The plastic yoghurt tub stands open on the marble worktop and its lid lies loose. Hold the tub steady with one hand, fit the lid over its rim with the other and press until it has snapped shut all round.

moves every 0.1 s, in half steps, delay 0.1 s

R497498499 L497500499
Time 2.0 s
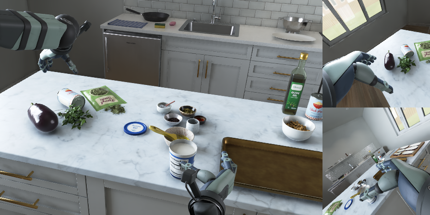C528 R528599382469507595595498531081t513490603i518589604m503590605r489590602e505562274 L425585475515590540594500465081t513510603i518411604m503411605r489410602e416532380

Rt500499500i500502500
Rt500493497i500508496m500505498r500502499
Rt499487493i500512493m500512493r500508496
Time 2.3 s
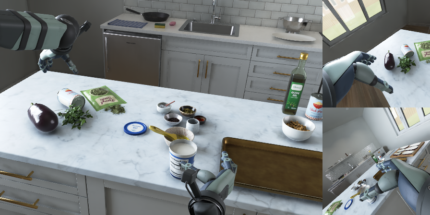C528 R528599382469507595595498531081t512489603i518589604m503590605r489590602e505562274 L425585474515590540594500465081t513510603i518411604m503411605r489410602e416532380

Rt500482488i500518488m500514491r500512493
Rt499486489i500517487m500513490r500518487
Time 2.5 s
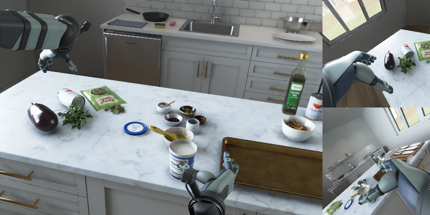C528 R528599382469507595595498531081t512481599i518595601m503597601r489595600e505562274 L425585474515590540594500465081t513510603i518411604m503411605r489410602e416532380

Rt501492493m500510492r500513490
Rm500507494r500509492
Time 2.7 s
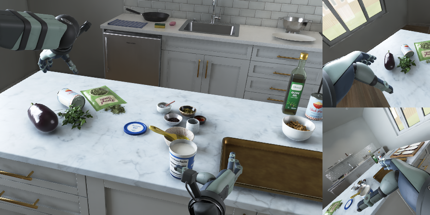C528 R528599382469507595595498531081t512473593i518607594m503605595r489605593e505562274 L425585474515590540594500465081t513510603i518411604m503411605r489410602e416532380

Rt501497497
hold
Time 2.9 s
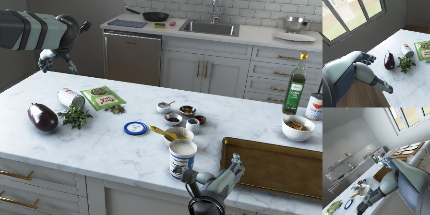C528 R528599382469507595595498531081t513470590i518610590m503609592r489610588e505562274 L425585474515590540594500465081t513510603i518411604m503411605r489410602e416532380

Lt500501500i500498500
Lt500507497i500492496m500495498r500498499
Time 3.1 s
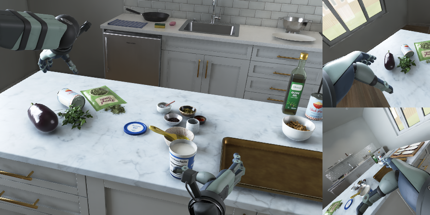C528 R528599382469507595595498531081t513469589i518610590m503610591r489611587e505562274 L425585474515590540594500465081t513510603i518411604m503411605r489410602e416532380

Lt500514493i500486492m500490494r500492496
Lt499517489i500481487m500483488r500488493
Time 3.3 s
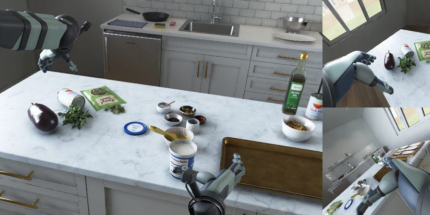C528 R528599382469507595595498531081t513468589i518610589m503610591r489611587e505562274 L425585474515590540594500465081t513514602i518408603m503408604r489409602e416532380

Lt500515488i500485489m500487490r500482488
Lt500509492i500491491m500491493r500487490
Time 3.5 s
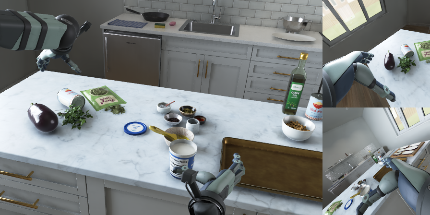C528 R528599382469507595595498531081t513468589i518610589m503610591r489611587e505562274 L425585474515590540594500465081t512525595i518396596m503398597r489401597e416532380

Lm500494495
Lt500501498r500497496
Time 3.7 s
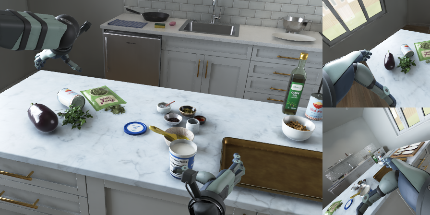C528 R528599382469507595595498531081t513468589i518610589m503610591r489611587e505562274 L425585474515590540594500465081t512531590i518392591m503393593r489391590e416532380

Rt500501500i500499500r500500501 Lt500500499i500500501m500499500r500501500
R498504507t500504503i500496503m500496503r500496504 L510508509500504500500t500497503i500504504m500504504r500505504
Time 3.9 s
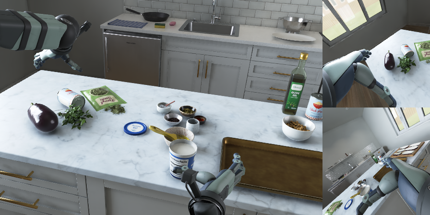C528 R528599382469507595595498531081t513468589i518610590m503610591r489611587e505562274 L425585474515590540594500465081t513531589i518391590m503390591r489390588e416532380

R501514519497498499500t500505504i500495504m500495504r500495504 L528520524499512503500t500496504i500505504r500504504
R504524533492498496500t500504504r500495504 L549536539498520505500t500496504i500507505m500505504r500504504
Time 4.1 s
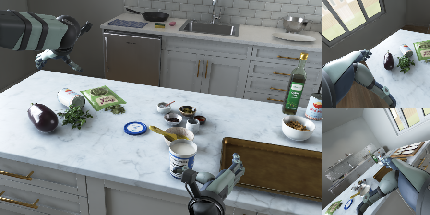C528 R528600383469507595595498531081t513470590i518608591m503609592r489609589e505562274 L427586475515590540593501463081t513530591i518392592m503392593r489393591e417532381

R505530543490496495500i500496504m500496504r500495504 L565546553496528508500t500497503i500506504m500505504r500505504
R507534547488496496500t500501502i500496503m500496503 L570550557495534508500t500498502r500504503
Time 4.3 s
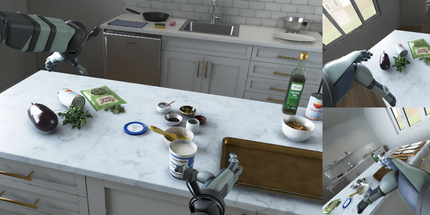C528 R529603387468511594595498532081t513473593i518605593m503606594r489606592e506562278 L433590480516591537589502455081t513527593i518396595m503395596r489395593e419533385

R506538551487494494500t500501501 L567548554495538508500t500498501
R507540553485494493500t500502502 L563544549495538510500t500497501
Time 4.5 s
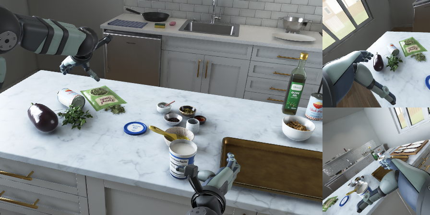C528 R530607392467516593594498534081t513474594i518603595m503603597r489604594e507562284 L441596486518593533583504444081t513526595i518399597m503398598r489398595e423535391

R507540553483494494500t499501500i500499501 L560542546497538510500t500499500i500502501m500502500
R507540553483494494500t500508504i500494503m500497501 L560542546496538508500t500492504i500505503m500504501
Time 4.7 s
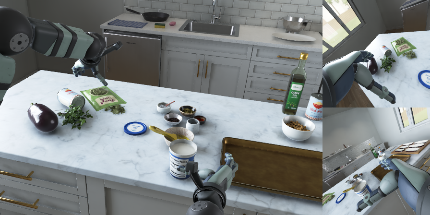C528 R531612398465522591593498536081t513475595i518602596m503602597r489603594e509563290 L447601491518594529574506433081t513524595i518400597m503398598r489398595e426537396

R507542553482492492500t500501501i500501500m500501500 L557540545495538508500t500499501i500499500m500501500
R508542555482492492500t500505503i500498501m500499501 L557540545495538510500t500495503i500502501m500501501
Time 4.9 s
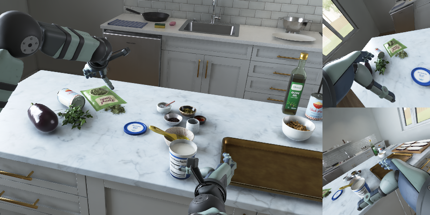C528 R532616403463528589592498539081t513478596i518599598m503601597r489603594e509564297 L454605496519595525564507423081t513521597i518402599m503401599r489398595e429540402

R508540555482494492500t500497499i500503499m500501500 L555540544497538510500t500502499i500497498m500498499
R507542553482494492500t500498499 L554544542496538508500m500498500
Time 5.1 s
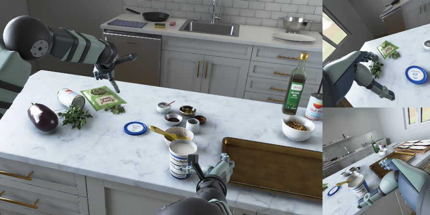C528 R533621409462535585591498542081t513479597i518600597m503602598r489603594e509565304 L460610501518596520552508415081t512520598i518402599m503400599r489398595e431543407

R504542552482492492500 L551548541495538508500
R502542552483494494500t500499499 L551554539495538510500
